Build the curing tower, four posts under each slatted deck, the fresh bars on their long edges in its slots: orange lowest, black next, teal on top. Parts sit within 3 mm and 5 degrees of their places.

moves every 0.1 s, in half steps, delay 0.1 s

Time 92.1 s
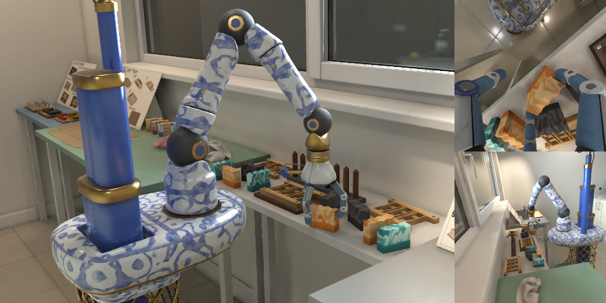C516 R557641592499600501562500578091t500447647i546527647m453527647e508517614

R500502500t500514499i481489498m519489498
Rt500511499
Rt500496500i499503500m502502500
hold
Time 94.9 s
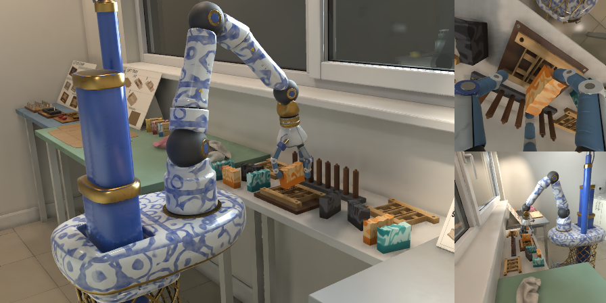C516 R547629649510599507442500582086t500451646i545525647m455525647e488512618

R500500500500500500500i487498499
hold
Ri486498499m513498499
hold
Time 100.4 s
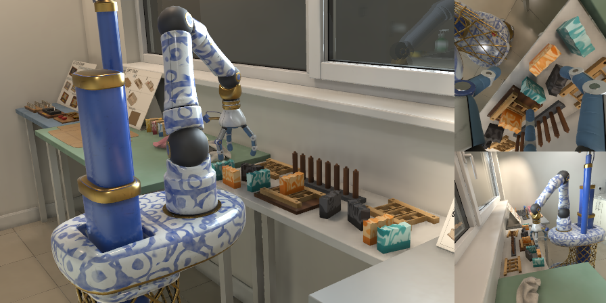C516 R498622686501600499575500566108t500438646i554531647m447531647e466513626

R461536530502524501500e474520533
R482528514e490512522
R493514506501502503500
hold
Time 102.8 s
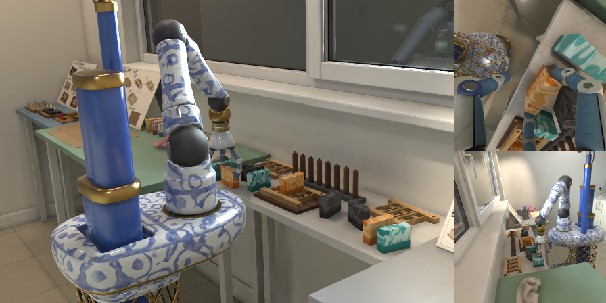C516 R490641691500600500586500552078t500457646i545520647m455521646e460522640

Rm501504500
R500494500i500506500
R500474500500502500500i497505499m504504500
R503446497499506502500i496504499m505504500
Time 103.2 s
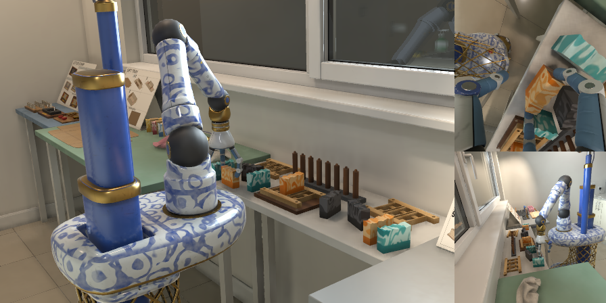C516 R490640691500600500586500552086t500451646i546524647m454524646e460522640

R515416489499516502500t500499500
R529400479499528502500i495501500m505502500
R548404465497542503500i494500500m505500500e513470443
R567416449494552504500i494499500e519476451
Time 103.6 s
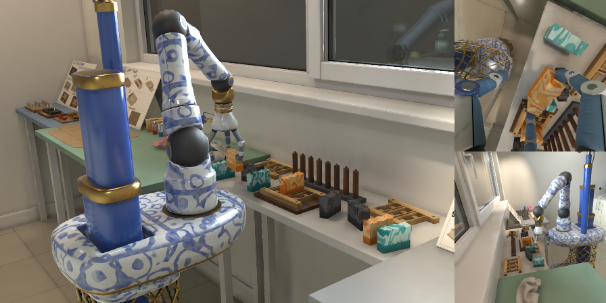C516 R494623688498600500592501538089t500450646i546528646m455528647e462516630

R582434437494556504500i493498500m506498500
R591448430495558502500i493497500
R595458427493558502500i492497500m507497500
R597460426493556502500i492496500m507497500
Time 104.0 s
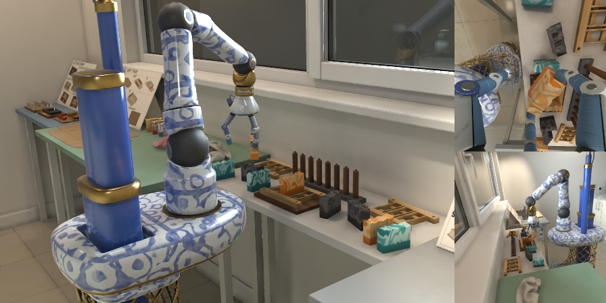C516 R512609675495600498600505498088t500450646i546527646m455527647e467511620

R597462426493556502500i491497500
R596466423493558502500i491497500m508497499e520506516
R595474425491556501500i491497500
R596492430489556500500m509497499
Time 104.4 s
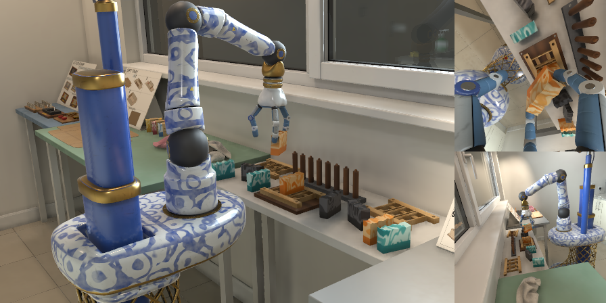C516 R532602659492600497590506457087t500450646i545526647m454526647e473510619

R583536446490556498500i491497500m510498500
R562578466492554499500i490498500
R534604490492544499500
R514608503494532498500m510498499
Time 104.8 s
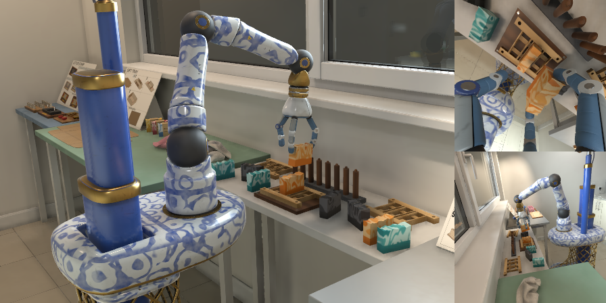C516 R548612650488599494566503425086t500450646i545525647m455525647e481517633

R501588509497518497500i489498499m511498499e515538551
R497562507e509528533
R496534505i488499499m511498499e502514516
R497514501m512498499
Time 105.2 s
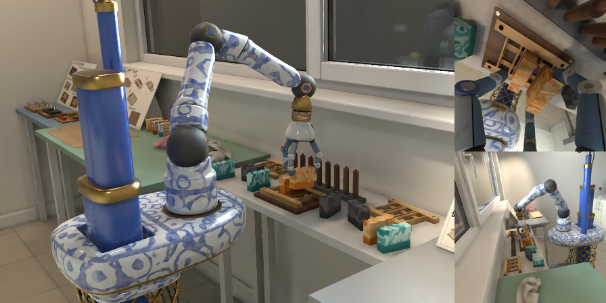C516 R548629651488599493557501418086t500450646i545525647m455525647e486526645

R499504502i488499498
Ri487499498
Rm513499499
hold
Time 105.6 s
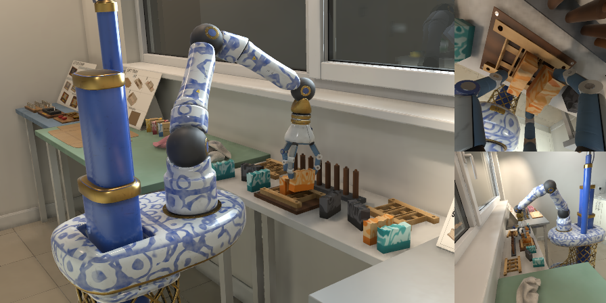C516 R548630652489599493558501418086t500450646i545525647m455525647e486527646

Ri487499498
Ri486499498m514498498
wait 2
R498510499498500499500i485498499
R496520500494500498500m514499498
R497520501i484498499m515499498
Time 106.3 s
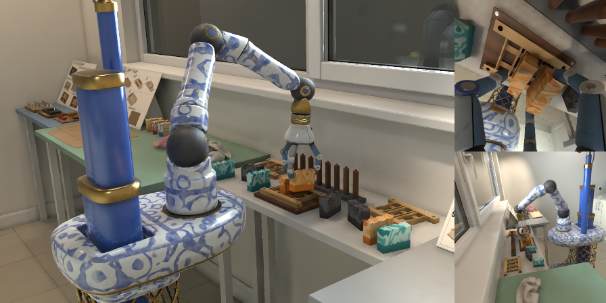C516 R548630652489599493558501418086t500450646i545525646m455525646e486527646

R500516500
R503510499501500498500
R502504501501500496500i483498499
R500502500505500491500m515498499
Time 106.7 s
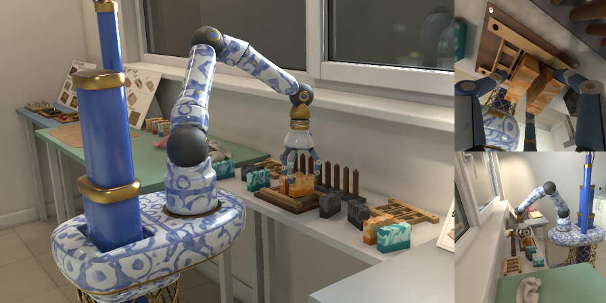C516 R548635652490599491558498418086t500450646i545525646m455525646e486529648

R494504498509500487500i482498499m516498499
R491504495509500488500
R493502495505500491500
R497500497502500494500i482497498m517497498
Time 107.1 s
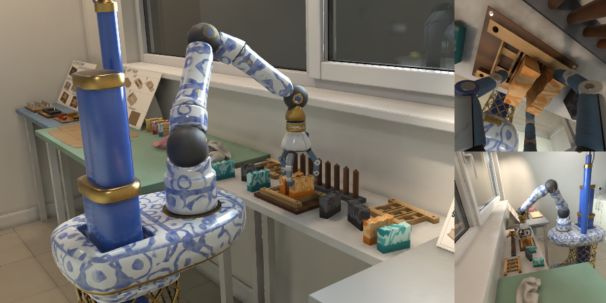C516 R547636651497600496557499418086t500450646i545526647m455526647e483526645

hold
Rm518497498
hold
Ri481497497
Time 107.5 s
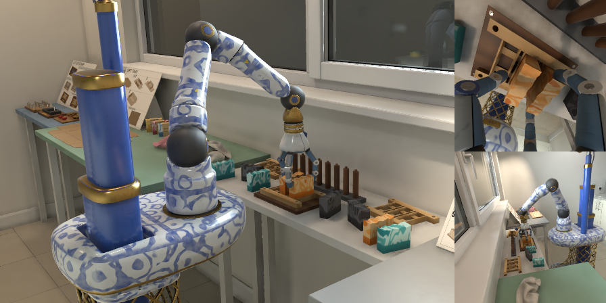C516 R547636651500600497557498418086t500450646i544525647m455526647e482525644

Rm519497498
hold
Rm519496498
Ri481497497m520496498
hold
R502500501i480497497
R502502501
R502504501t500497500i483498498m518498498
Rt500491500i488502499m512501499
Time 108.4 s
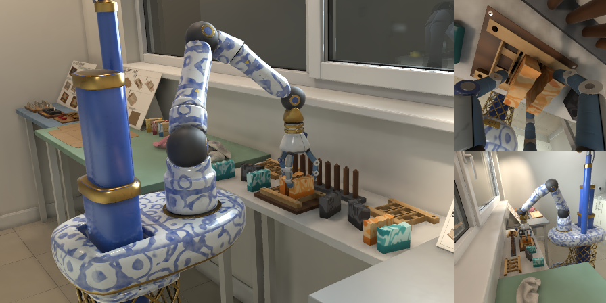C516 R547637651499600497557498418086t500450646i544525647m455526647e483525644

Rt500486500i495505501m506505501
Rt500487500i498507501m503507501
Ri501507501m501507501
Ri503506501m499505501
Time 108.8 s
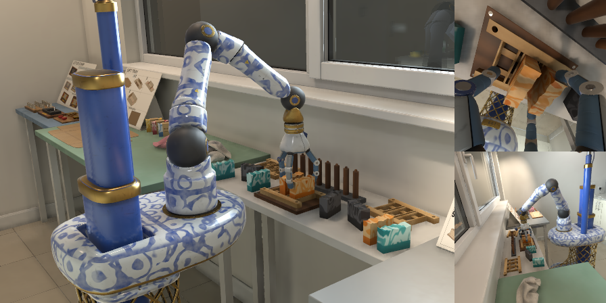C516 R547636651500600497557498418100t500436647i546530647m454531647e483525645

Ri504505500m498504500
Ri505505500m497504500
Ri508499499m493500499
Ri508497499m491498499
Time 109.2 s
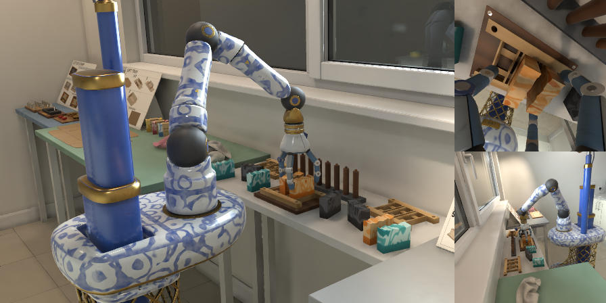C516 R547637651500600497557498418109t500434646i550537648m452536648e483525645

hold
hold
hold
hold
R500496500
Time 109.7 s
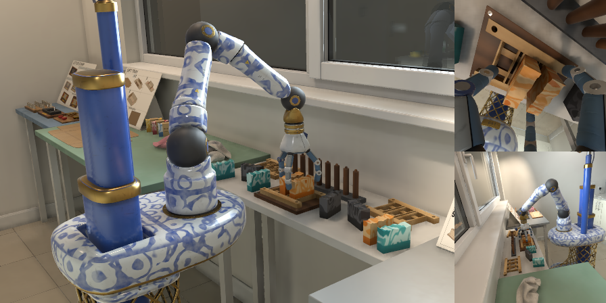C516 R547637651500600497557498418115t500434646i557533647m444533647e483525645

R498476499
R502454494
R513436477502500501500
R526430454506502502500t500504500i498499500m502498500
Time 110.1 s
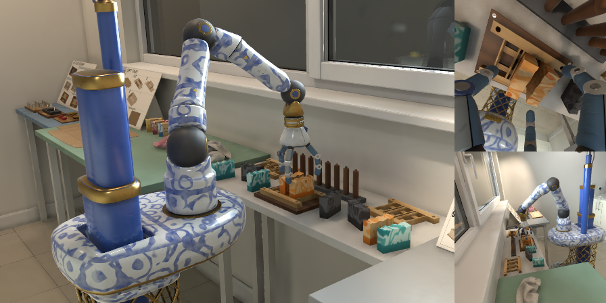C516 R548630650500600498557498418115t500434646i557533647m444533647e481523642

R541442428509504505500t500506500i497498500e526474454
R550460410510504506500t500511501i490494501m509494501e547486462
R557478402512504507500t500499500i499500500m501500500
R556486399512504507500t500504500i493496500m508496500
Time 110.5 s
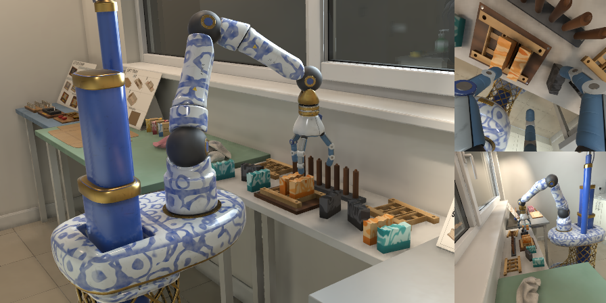C516 R557619635496600505555506417103t500442647i552530647m448530647e486517632

R557492398512506507500t500496499i503502499m498501499
R556496399512506509500t500498500
R559500398512506509500e588530476
R559502398512504507500i502501500e591536471
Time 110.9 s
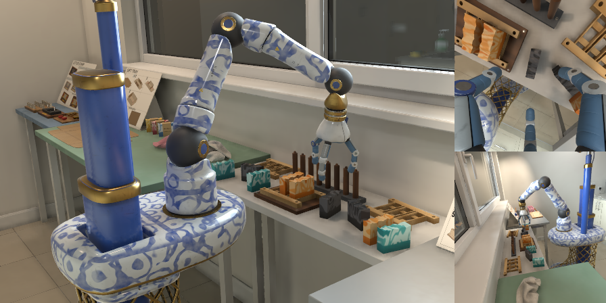C516 R569617614490598515551518416105t500439647i552531647m448530647e503519626

R556504399512504507500e592540461
R556508399512506507500e592546450
R555516401510506506500
R550522408509504505500
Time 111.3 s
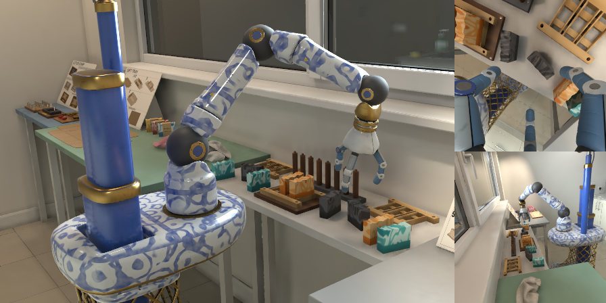C516 R582618593485596525547529417108t500438647i554531647m447530646e523528617

R536532435506502502500
R521536463
R510526485
R505512493
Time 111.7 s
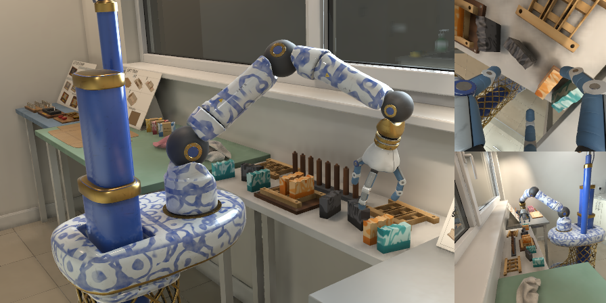C516 R589625581484594529545533417108t500438647i554531647m447530646e536538607

R501504498
hold
R500500500
hold
hold
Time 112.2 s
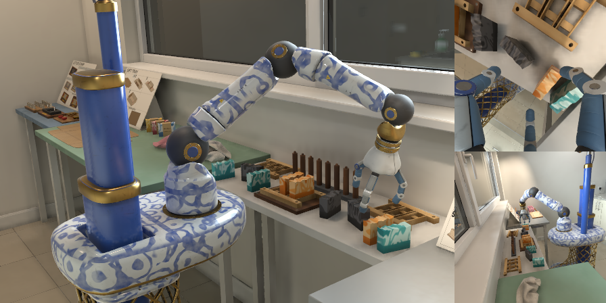C516 R589626580484595528546533417108t500438647i554531647m447530646e537539607

hold
R500516500500502500500
R499534497
R499542497500502500500
R498542499t500504500i498498500m503498500
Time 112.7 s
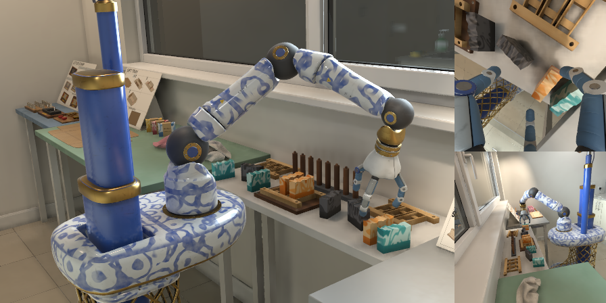C516 R589630580484595529545533417108t500438647i554531647m447530646e538540607

R500536500t500510500i493496500m508496500e512518507
R500526500t500505500i499499500m502499500
R500518500t500504500i494497501m506497501
R500510500t500497500i498499500m502499500
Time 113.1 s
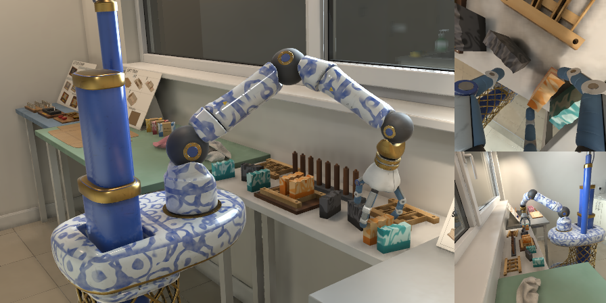C516 R589637580484594529544533417098t500444647i550529647m451528646e541544607

R500504500t500502500i496498500m504497500
Ri501500500m504498500
Rt500504500i501501500
Rt500503500m501500500
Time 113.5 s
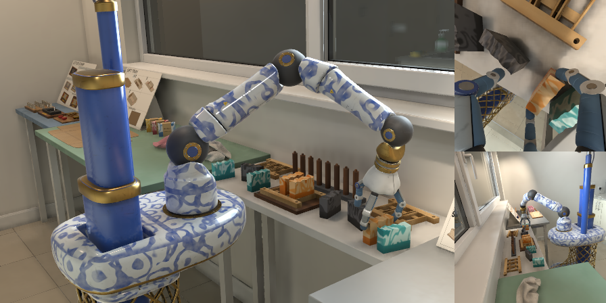C516 R589639580485595529544533416092t500445647i548528647m454526647e541544607

R500500500t500503500
Rt500501500i496498500m504498500
Rt500507499i488493499m512493498
Rt500513499i480489498m520489497
Rt500514498i479488497m521488496
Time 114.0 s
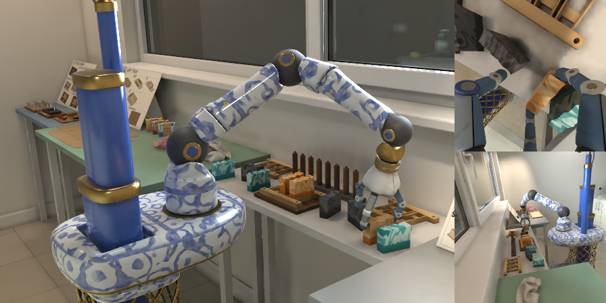C516 R589639580485595529544533416088t500449647i548527647m456525647e541544607

R500494500t500496500i495500500m499504500
R500476500m498506501
R499452504m497507500
R491428518i495503500m501505500
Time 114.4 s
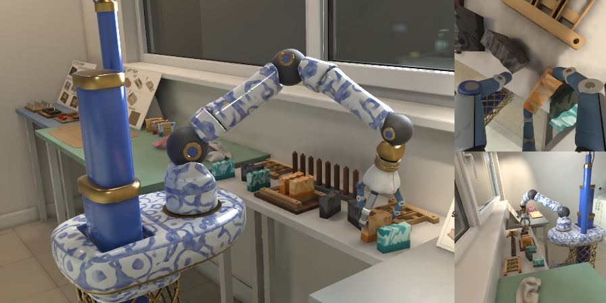C516 R589637580485595529544533416083t500454646i546523647m455523647e540543607

R481414538i495502500m503503500
R467416558497498501500i495501500m505502500
R459426574499496504500e434448543
R452436586499496504500i495499500m506499500e430452544
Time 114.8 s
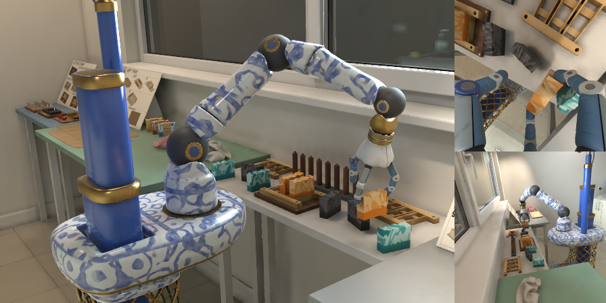C516 R586623585485595528545532416089t500450646i545527647m453528647e531533611

R448446591499496504500i495498499m507498499e424454537
R444452594498496506500m507497499e422458530
R444458596i494497499m508497499e425462522
R443462598500496504500m508497500
